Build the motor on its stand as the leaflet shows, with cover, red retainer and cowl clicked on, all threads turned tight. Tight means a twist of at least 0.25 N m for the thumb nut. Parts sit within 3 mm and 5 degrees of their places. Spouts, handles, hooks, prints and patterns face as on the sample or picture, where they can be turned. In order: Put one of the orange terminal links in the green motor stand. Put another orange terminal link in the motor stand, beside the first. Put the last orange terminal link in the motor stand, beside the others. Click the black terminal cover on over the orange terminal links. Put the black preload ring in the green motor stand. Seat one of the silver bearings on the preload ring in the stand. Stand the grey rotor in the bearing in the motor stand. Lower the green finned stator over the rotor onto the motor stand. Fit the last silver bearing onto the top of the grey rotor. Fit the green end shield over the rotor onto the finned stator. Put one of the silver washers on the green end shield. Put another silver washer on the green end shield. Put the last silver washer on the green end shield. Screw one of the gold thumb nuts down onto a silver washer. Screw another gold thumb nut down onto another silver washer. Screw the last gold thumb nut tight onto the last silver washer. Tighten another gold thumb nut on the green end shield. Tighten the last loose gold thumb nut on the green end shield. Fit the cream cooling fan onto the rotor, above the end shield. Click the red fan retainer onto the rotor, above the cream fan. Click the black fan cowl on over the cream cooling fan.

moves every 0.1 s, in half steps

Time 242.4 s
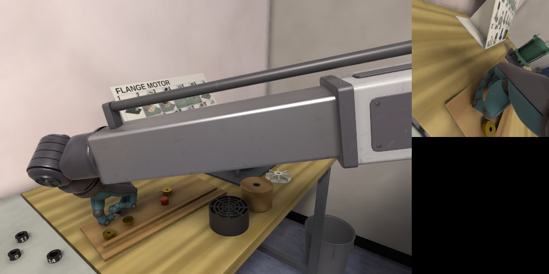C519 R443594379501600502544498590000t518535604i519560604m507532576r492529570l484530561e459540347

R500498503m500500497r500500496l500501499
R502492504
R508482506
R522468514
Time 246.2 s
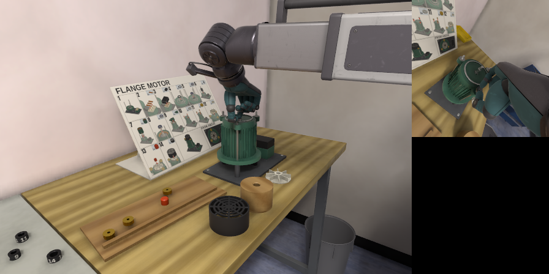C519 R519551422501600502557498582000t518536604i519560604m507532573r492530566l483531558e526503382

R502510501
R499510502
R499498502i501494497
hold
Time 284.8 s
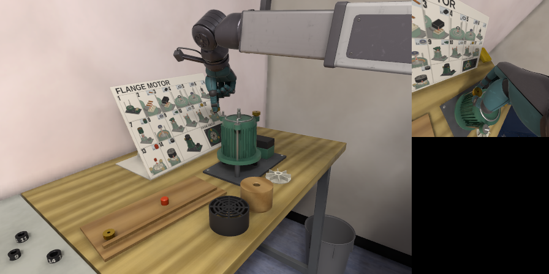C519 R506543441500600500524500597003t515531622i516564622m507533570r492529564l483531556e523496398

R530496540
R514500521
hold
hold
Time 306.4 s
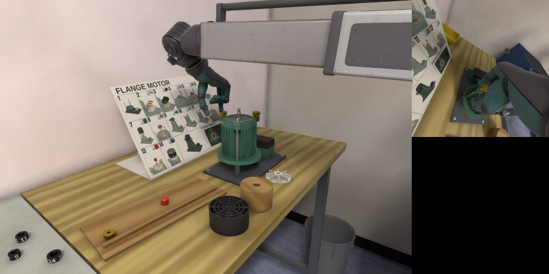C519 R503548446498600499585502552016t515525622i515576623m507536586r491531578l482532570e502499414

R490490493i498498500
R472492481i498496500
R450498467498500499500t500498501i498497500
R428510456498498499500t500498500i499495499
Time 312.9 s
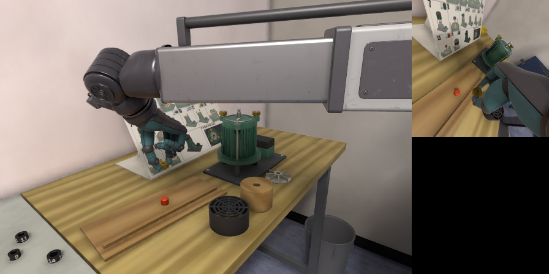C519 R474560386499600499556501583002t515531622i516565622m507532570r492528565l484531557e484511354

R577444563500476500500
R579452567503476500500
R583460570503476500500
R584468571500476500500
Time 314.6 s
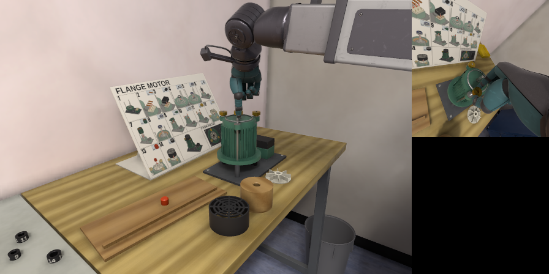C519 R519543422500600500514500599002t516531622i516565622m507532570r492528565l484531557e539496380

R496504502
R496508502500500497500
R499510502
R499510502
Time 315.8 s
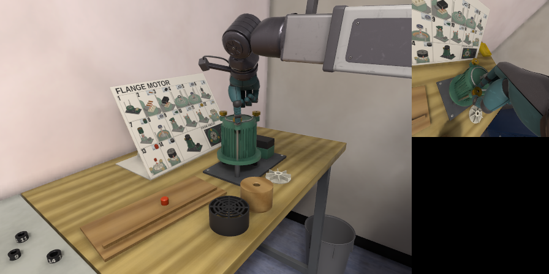C519 R518548422501600500514500599002t516531622i516565622m507532570r492528565l484531557e538500380

R499500502
hold
hold
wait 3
R500502503
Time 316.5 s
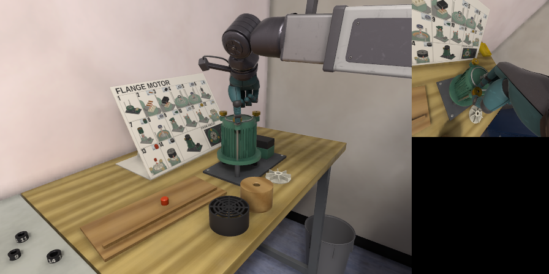C519 R518548422501600500514500599002t516531622i516565622m507532570r492528565l484531557e538500380

R500502503500508500500
R500502503500544500500
R500504503500582500500
R499502502501602498500
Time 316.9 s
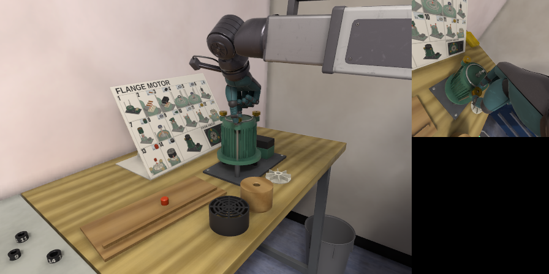C519 R518548422501600500551500586002t516531622i516564622m507532570r492528565l484531557e530500382

R499502502501600498500t501510497i500492498
R496500499500566500500t500503499i500497499r500500499l500500501
R492498497498526503500t501500500i500501500r500500501l501500500
R489498494t501499500r499500500l501500500
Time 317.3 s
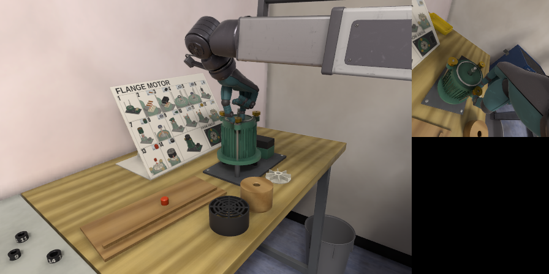C519 R517548422499600500580501560004t516531621i515568623m507532570r492528566l484531556e519499388

R488496493498500503500t501498500i501499500r500500499l501500500
R491498496498500503500t500498500r500500499l499500500
hold
Rt500499500i500492499
Ri500491499l501500500
R497500498i501489499
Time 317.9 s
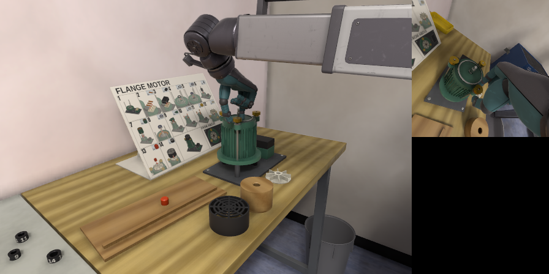C519 R516547421498600499580502560009t516529621i515573623m507532570r492528566l483531556e518499388

R499500494i501488498
R502500491i501487498
R501500488i501486498
R500500487i501486498
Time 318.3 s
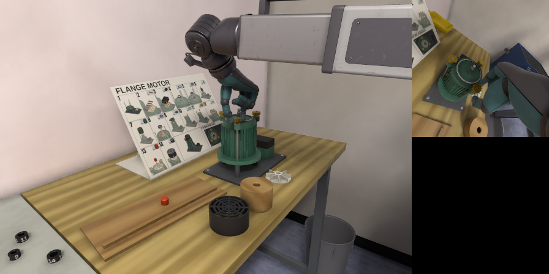C519 R517547420498600499580502560008t516529621i515572623m507532570r492528566l484531556e519499387

R498500486i502485497
R495500486i502485497
R491500488i502485497
R489500492i502487498
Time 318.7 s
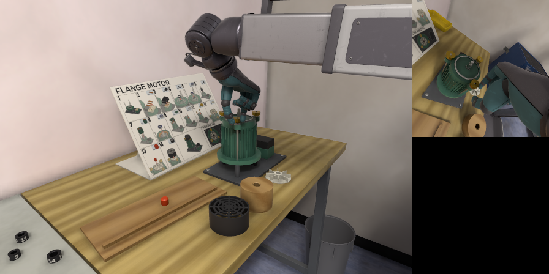C519 R517547417498600499580502559005t516529621i515565622m507532570r492528566l484531556e519499384

R488500496i502490498
R488500499i500503501m500500501r500500501l500500502
R487500500t500497500i499511502m500500503r500502505l500499505
R489500502i498512502m500502510r500501506l499500507
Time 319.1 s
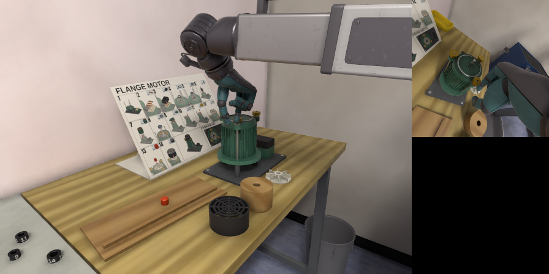C519 R515547416498600499580502560003t516528621i517560621m507532572r492528568l484531558e517499384

R489500504i498509502m500502507r500500505
R490500507i499509501m499502506r500500504
R489502512i499508501r499501504l500501506
R491502516i500508501m500501503
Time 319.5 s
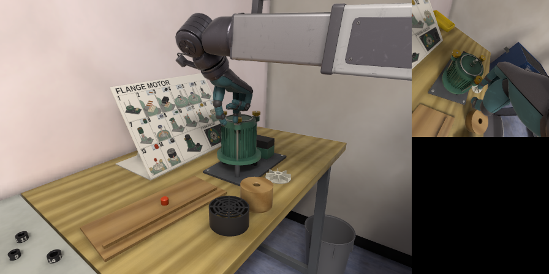C519 R512547416498600499580503560009t516526621i515565623m506534580r492529574l483531564e515499384

R492500517i500509501m500501503
R495500516i500510501
R497500518i499511501m500500502
R500502517t500499500i499511500
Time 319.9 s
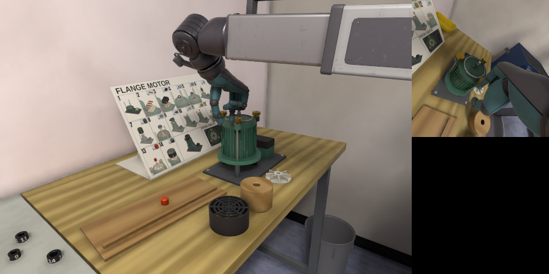C519 R510547418498600499580503560009t516526621i516565623m506535583r491530577l483532567e513499386

R501502518i499512500
R504500518i499514500
R507500518
R511500516i499516500
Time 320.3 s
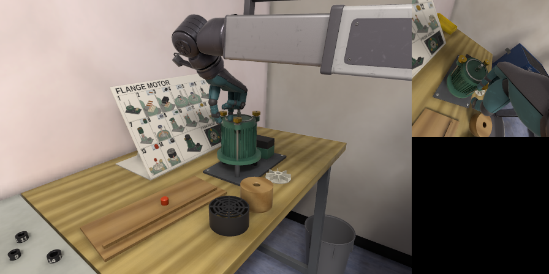C519 R510547421498600499580503560010t515525621i516566623m506535584r491530577l483532567e513498389

R513500512i498516500
R514502508
R516502505
R516500502i498503499
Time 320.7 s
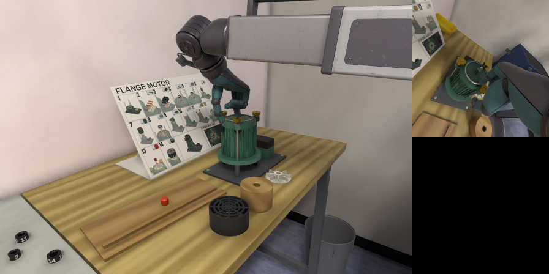C519 R512548423498600499580503560018t515525621i515580623m507535584r491530577l483532567e515499390

R513500500i500493500m500500501r500501500l500500501
R511500498i501490500m500501502l500501502
R510500497i501491500r500501501
R508500493i501492500l500501502
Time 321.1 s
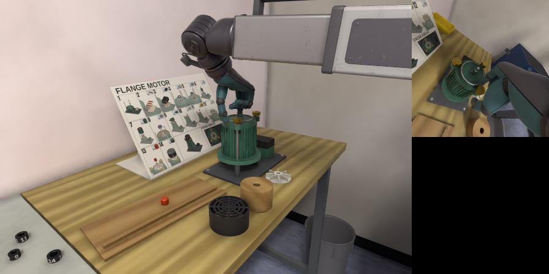C519 R515547422498600499580503560015t515525621i515575623m507536585r491531578l482532569e517499389

R507500490i500492500
R506500489i500492499
R506500489i500491499l500500501
R504500488i500490499
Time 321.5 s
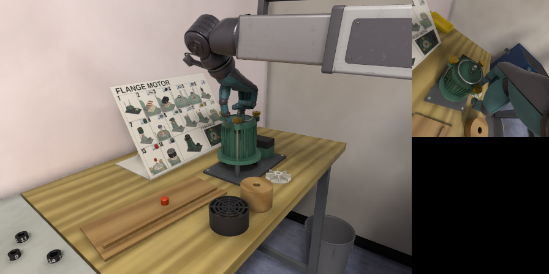C519 R517547420498600499580502560015t515525621i515574623m507536586r491532578l482532569e519499388

R502500487i500490499
R498500486i501490499
R497500488i501490499
R493500490
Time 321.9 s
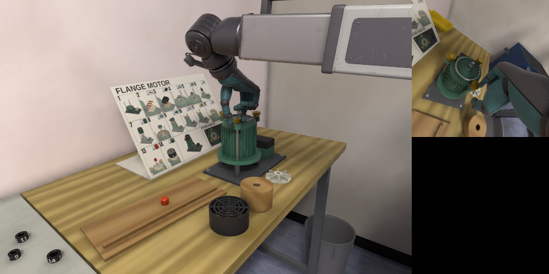C519 R517547418498600499580502560013t515525621i515571623m507536586r491532578l482532570e519499385

R492502491i501491499
R488502493
R485500496
R484500501
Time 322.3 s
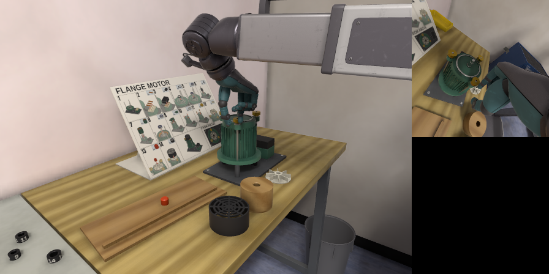C519 R516548416498600499580502560011t515525621i515565623m507536586r491532578l482532570e518499384

R485500504i500498499
R486502505i500501500
R487502508i500503500
R489502512i500504501
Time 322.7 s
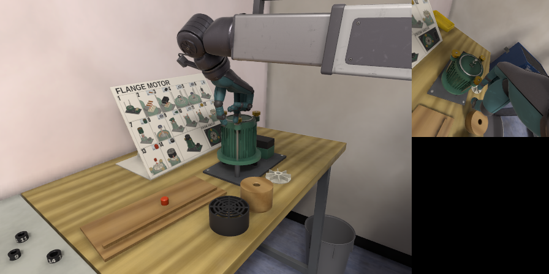C519 R513547416498600499580502560010t515525621i516563622m507536586r491532578l482532570e515499384

R490502513i499505501
R492502514i499507501
R494500515i499508501
R496500515i499509501
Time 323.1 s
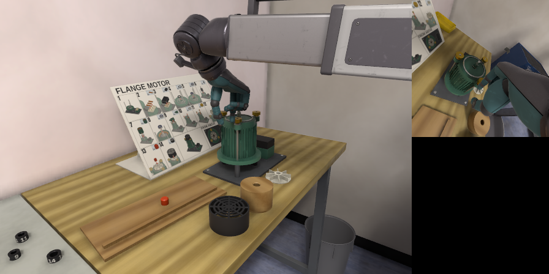C519 R511548418498600499580502560010t515525621i515564622m507536586r491532578l482532570e513499386

R496500515i499509501
R501502516i499511501
R502502517i499512501
R505502516i499513501
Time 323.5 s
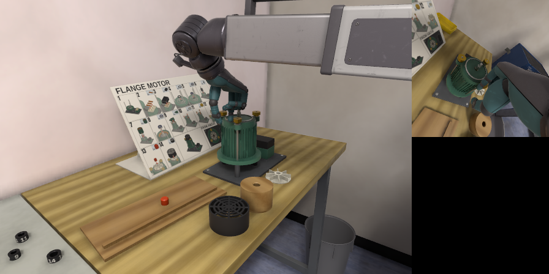C519 R510548420498600499580503560010t515525621i516563622m507536586r491532578l482532570e513499388

R508502516i499515501
R512502514i499515500
R514500511i498515500
R515500506
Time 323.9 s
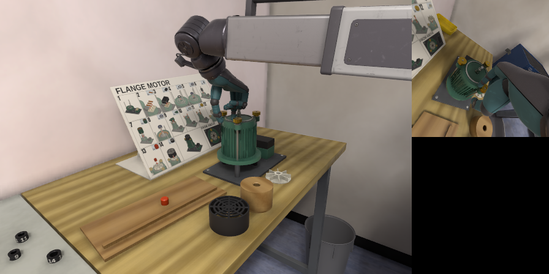C519 R511548423498600499580503560015t515525621i516573623m507536586r491532578l482532570e514499390

R514500501i498507500
R514500498i499498500
R511500498i500492500m500500501l500500501
R510500497i501491500
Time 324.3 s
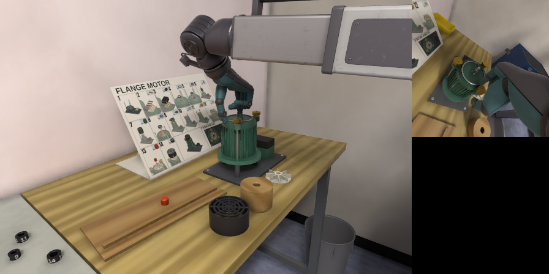C519 R514548422498600499580503560017t515525621i514578623m507536586r491532578l482532570e516499389

R508500493i501492500
R508500493i501493500
R505500494i500492500
Ri500492499
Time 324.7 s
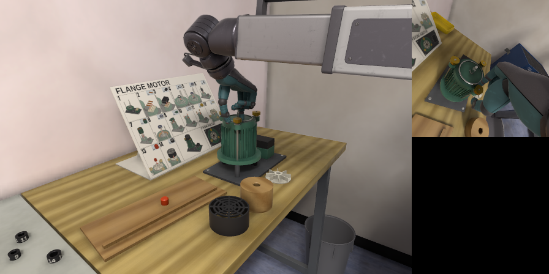C519 R516548421498600499580502560015t515525621i515574623m507536587r491532578l482532570e518499388

Ri500491499
Ri500491499
Ri500490499
R499500494
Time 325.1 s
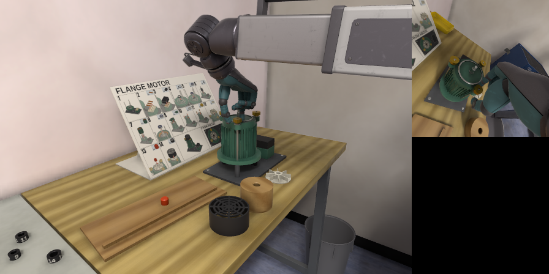C519 R516548421498600499580502560015t515525621i515573623m507536587r491532578l482532570e518499388

R500500490i501489499
R501500488i501489499
R500500487i501488499
R498500486i501487499
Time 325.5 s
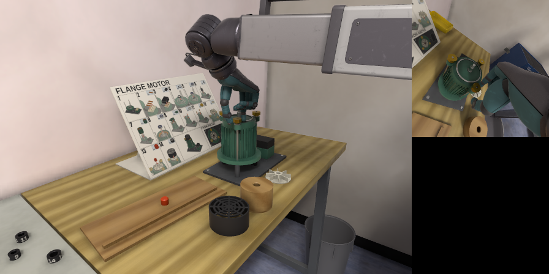C519 R517548419498600499580502560014t515525621i514572623m507536587r491532578l482532570e519499386

R495500486
R491500488
R489500492i501490498
R486502495
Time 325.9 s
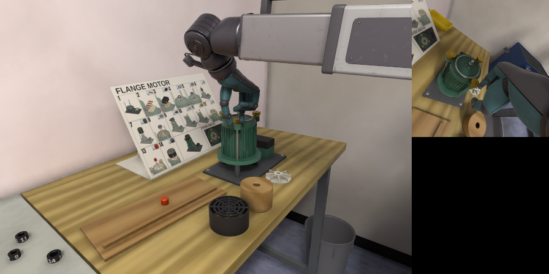C519 R517548416498600499580502560010t515525621i515565623m507536587r491532578l482532570e519499384

R487502498i501496499
R487500500i500501500
R488500503i499507501
R488500503i499508501
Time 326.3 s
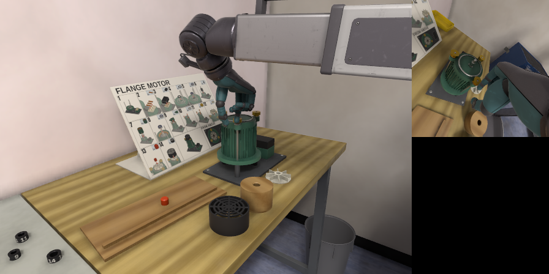C519 R514548416498600499580502560009t516525621i516562622m507536587r491532578l482532570e516499384

R488500506i499508501
R489502512i499507501
R489502514i499507501
R492502514i499509501
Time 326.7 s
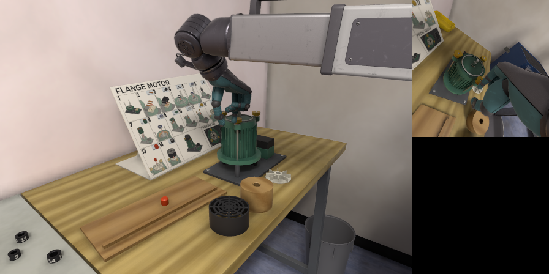C519 R511548416498600499580503560011t516525621i515565622m507536587r491532578l482532570e514499385

R495502516i499510501
R497500518
R500500517i499511501
R502500517
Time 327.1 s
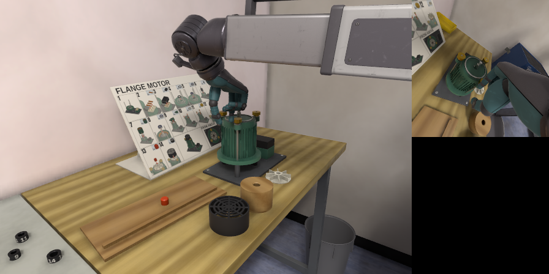C519 R510548418498600499580503560011t516525621i515565623m507536587r491532578l482532570e513499387

R504500518i499513501
R505500516i499514501
R509500514i499516501
R513500512i499516500
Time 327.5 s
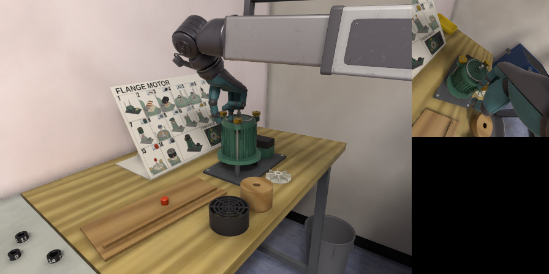C519 R510548421497600499580503560012t515525621i516568623m507536587r491532578l482532570e513499389

R516500509i498514500
R515502506
R515502504i498505500
R513500500i499496500
